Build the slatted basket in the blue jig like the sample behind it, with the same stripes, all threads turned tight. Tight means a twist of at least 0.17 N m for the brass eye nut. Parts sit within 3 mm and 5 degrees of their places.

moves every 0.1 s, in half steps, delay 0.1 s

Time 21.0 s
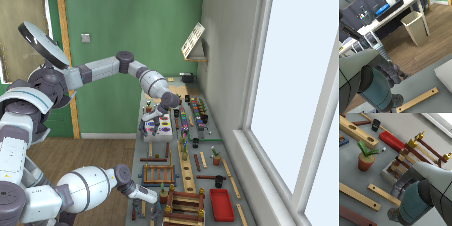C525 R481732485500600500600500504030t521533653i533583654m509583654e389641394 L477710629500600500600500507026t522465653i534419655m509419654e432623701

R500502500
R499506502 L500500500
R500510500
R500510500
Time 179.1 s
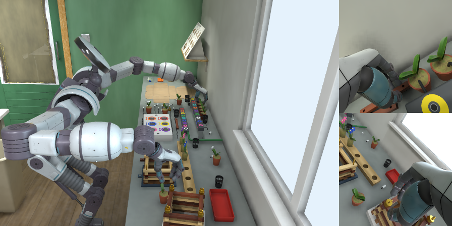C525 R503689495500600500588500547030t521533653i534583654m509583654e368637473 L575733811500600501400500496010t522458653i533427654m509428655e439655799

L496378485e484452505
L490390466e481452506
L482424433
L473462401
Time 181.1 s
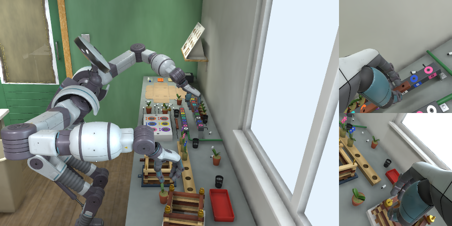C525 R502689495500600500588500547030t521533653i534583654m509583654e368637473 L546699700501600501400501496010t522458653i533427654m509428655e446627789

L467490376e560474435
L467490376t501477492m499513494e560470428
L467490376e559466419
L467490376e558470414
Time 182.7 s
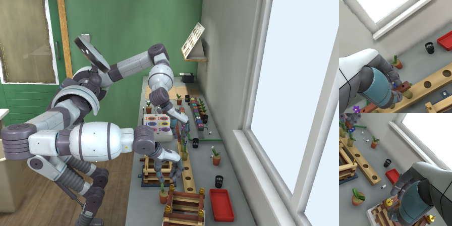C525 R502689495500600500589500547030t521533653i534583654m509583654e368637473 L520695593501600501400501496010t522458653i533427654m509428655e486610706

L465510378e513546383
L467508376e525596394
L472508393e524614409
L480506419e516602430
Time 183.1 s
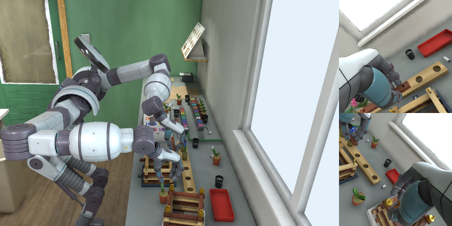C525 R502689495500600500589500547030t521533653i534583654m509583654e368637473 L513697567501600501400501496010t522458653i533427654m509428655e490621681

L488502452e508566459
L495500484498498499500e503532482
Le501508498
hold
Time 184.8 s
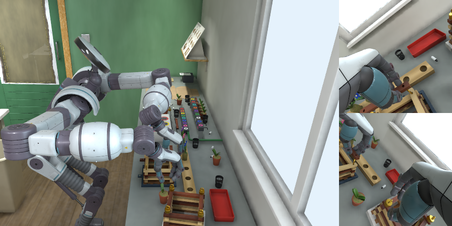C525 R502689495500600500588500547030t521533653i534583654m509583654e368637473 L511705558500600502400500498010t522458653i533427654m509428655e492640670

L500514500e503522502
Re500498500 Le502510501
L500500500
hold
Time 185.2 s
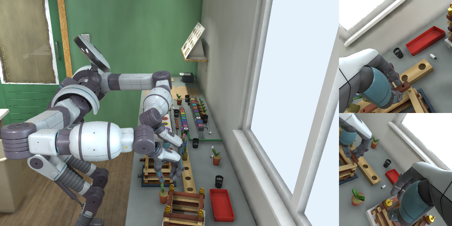C525 R503689495500600500589500546030t521533653i534583654m509583654e368636473 L511708558500600502400500498010t522458653i533427654m509428655e493643670

hold
hold
hold
L500498500
hold
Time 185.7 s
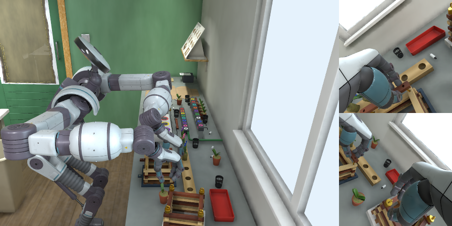C525 R502689495500600500589500547030t521533653i534583654m509583654e368637473 L511708558500600502400500498010t522458653i533427654m509428655e493644670

hold
hold
L500522500
L500540500498500499500e504538501
L500540500e506554502
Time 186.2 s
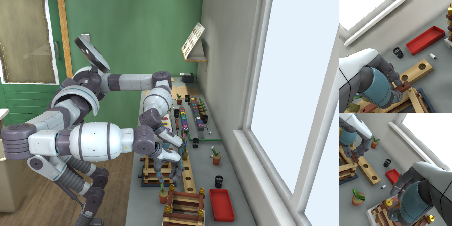C525 R502689495500600500588500547030t521533653i534583654m509583654e368637473 L511709558500600502400500498010t522458653i533427654m509428655e493644670

L500524500e503540502
Le502522501
hold
L499502502m499514493
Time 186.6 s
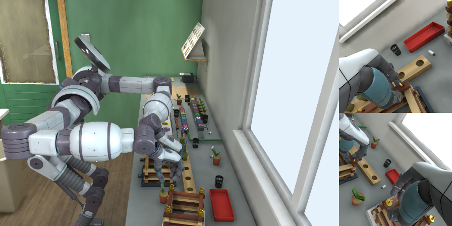C525 R503689495500600500589500547030t521533653i534583654m509583654e368636473 L511715558501600502400501498010t522458653i533427654m509428655e494652671

hold
Rt500498500i500502500m500502500 Lt501483494i499508497m499510495
R499502509500498500500 Lt500494498i500503499m500503498
R495502521500494500500 L500498500t500501500i500499500m500499500
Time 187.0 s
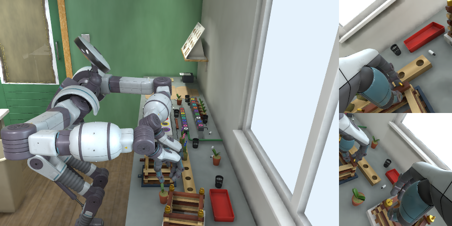C525 R502689495500600500589500547030t521533653i534584654m509584654e368637473 L511715558501600502400501498010t522458653i533427654m509428655e494653671

R494504532500490500500
R492506541500488500500 Li500499500m500499500
R491508546500488500500 Lt500500499i500499500m500499500
R489506546502486501500 L500496500t500502500i500497500m500497500
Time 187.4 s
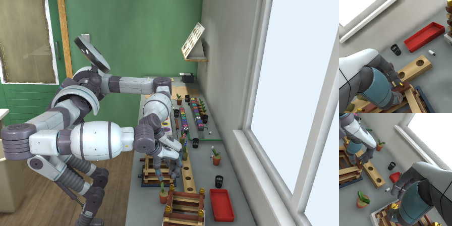C525 R501690501500600500585500552033t521531653i534585654m509585654e368637473 L511715558501600502400501498014t522461654i533426655m509426655e494653671

R490506545502486501500 L500472500t500506500i500493500m500492500
R490508545500486500500 L502448507
R490506545500488500500 L509434541t500503500i500496500m500496500e505460541
R490506547500488500500 L518434580i500499500
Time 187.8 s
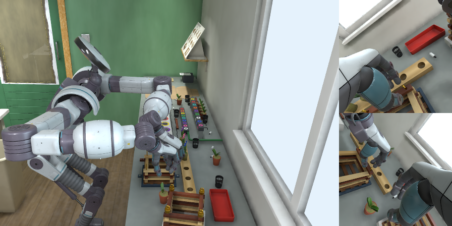C525 R499692511500600500580500560033t521531653i534585654m509585654e369637473 L511710558501600502400501498025t521465654i534420655m509419655e494650671

R492506549500486500500 L526446610500500500500
R492508549500486503500 L530466626e510484626
R493506544500488503500 L532474630e502482633
R490506545500488500500 L532478630e495488632
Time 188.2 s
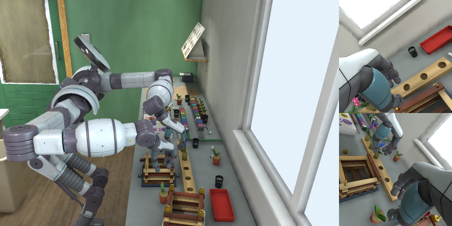C525 R496693521500600500573500568033t521531653i534585654m509585654e371639473 L515698580501600502400501498027t521466653i534419655m509418655e496644693

R488504543500486500500 L530482631e488496632
R489508546502486501500 L528492634e480504632
R493506544502486501500 L530494631e472502633
R491508546500486500500 L530502631e464504630
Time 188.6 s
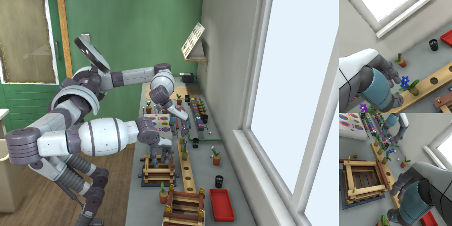C525 R494694530500600500567500575033t521531653i534585654m509585654e373641472 L521694608501600502400501498027t521466653i534419655m509418655e493643722

R491506546500488500500 L530500631500502500500e456508629
R490508545499488502500 L530502631e449512624
R490504545500486500500 L530502631e441510621
R491508546502486501500 L529508633e436516614
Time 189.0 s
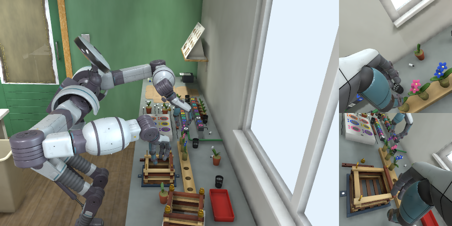C525 R492696540500600499559500581033t521531653i534585654m509585654e376643472 L527694636501600501400501499027t521466653i534419655m509418655e484645750

R491506546502488501500 L530508631e432518606
R490508545500488503500 L529512630e428518598
R490506545500486500500e527524497 L532510630e425514596
R490506545500486500500e528528498 L530510631e422514587
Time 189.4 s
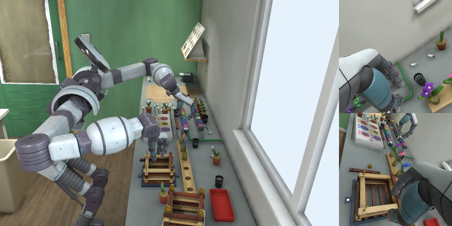C525 R490697549500600500551500586033t521531653i534585654m509585654e381647471 L533696664501600501400501500027t521466653i534419655m509418655e469649773

R491508546500486500500 L529514630e421516578
R491504546500486500500e534526500 L532508630
R491508546502488501500 L530512631e420514565
R490510545500488503500e536536502 L528516632e423514558
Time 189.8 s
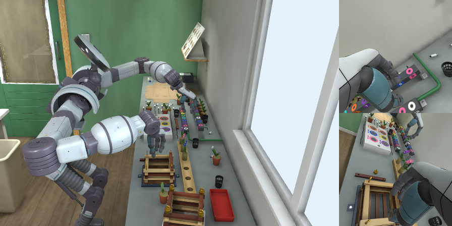C525 R487698559500600500542500591033t521531653i534585654m509585654e387652471 L539698693501600501400501500027t521466653i534419655m509418655e451652790

R491504543500486500500 L532504630e425504552
R489510546500486500500 L529516630
R491504546500488500500 L530508631500500500500
R490508547500486503500 L529514633
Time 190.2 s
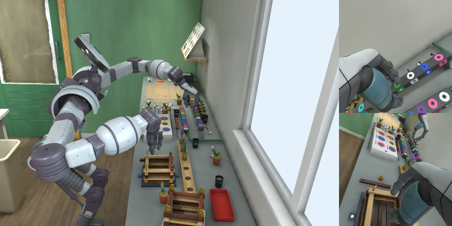C525 R485700569500600500533500595034t521531653i534585654m509585654e394658471 L545701721501600501400501500027t521466653i534419655m509419655e436654801

R491506546500486500500 L530512631e448506527
R493506544500488500500 L532512630e457504521
R490506545500488500500 L529510630e467504515
R490506545502486501500 L529510630500502500500e468504514
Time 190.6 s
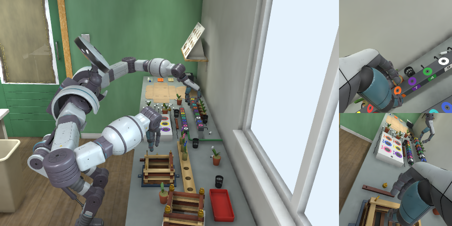C525 R483701578500600500523500597034t521531653i534585654m509585654e404665473 L551704749500600501400500500027t521466653i534419655m509419655e425656806

R491506546500486500500 L530510631e479504509
R491510546500488500500 L530514631e489506505
R490512545499488502500 L532512630e493506502
R491514543500486500500 L530510631e504506498
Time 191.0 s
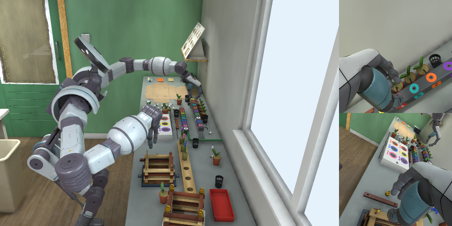C525 R481703588500600500514500599034t521531653i534585654m509585654e413672476 L556706778499600501400499501027t521466653i534419655m509419655e421658808

R491520543502486501500e541536518 L529514630e510506493
R492520541502488501500 L530510628500500497500e519504491
R492524539500490500500 L530514628e529508487
R493522537500490500500 L530512626e543504482
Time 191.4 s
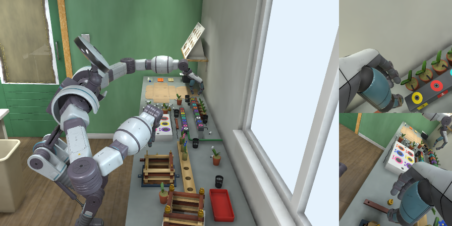C525 R478707597499600500504500600034t521531653i534585654m509585654e422679480 L562708806500600500400500501027t521466653i534419655m509419655e424659807

R492520531500490500500 L524510602e540506480
R495514524500494500500 L517506575
L510504537
R498502503502498501500 L503500510
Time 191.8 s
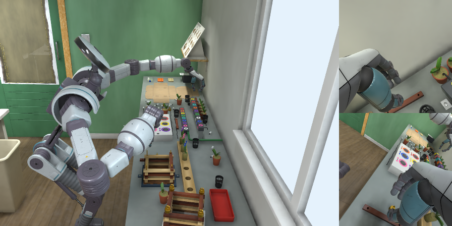C525 R477711604499600499498501600034t521531653i534585654m509585654e429684484 L567710828500600499400500501027t521466653i534419655m509419655e432660803

L500498497
hold
hold
hold
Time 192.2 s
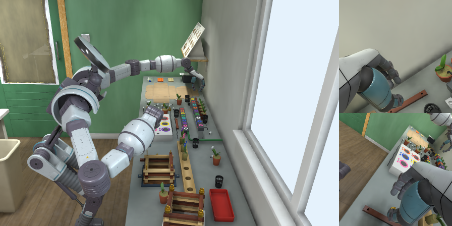C525 R477711604499600500497500600034t521531653i534585654m509585654e429685484 L567710830500600500400500501027t521466653i534419655m509419655e433660802

hold
Re499478494
Re497462490
Re497460490
Re498466493
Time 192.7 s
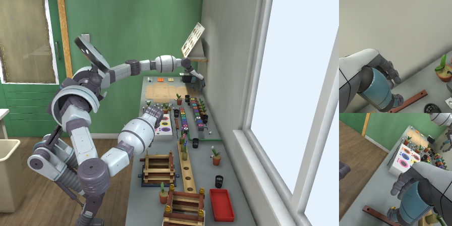C525 R477711604499600500497500600034t521531653i534585654m509585654e429681483 L567710830500600500400500501027t521466653i534419655m509419655e433660802

Re498466493
Re496464492
Re496470495
Re496472495
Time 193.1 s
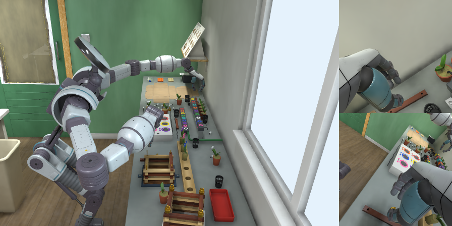C525 R477711604499600500497500600034t521531653i534585654m509585654e428673481 L567711830500600500400500501027t521466653i534419655m509419655e433660802

R501500498e498472496
Re496472495
Re496472495
Re500472500
